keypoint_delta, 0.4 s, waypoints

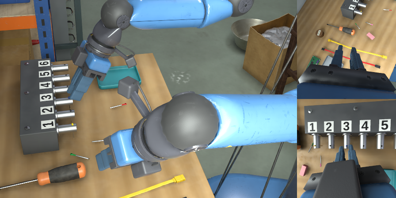R -156 644 828, -46 87 -20, -38 1 92, 15. L -43 537 506, -50 77 41, 82 26 51, 24. Camera 710, 2 62 78, 100 -4 0

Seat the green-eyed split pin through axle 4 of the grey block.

R502459427507511514523514537 L500500500
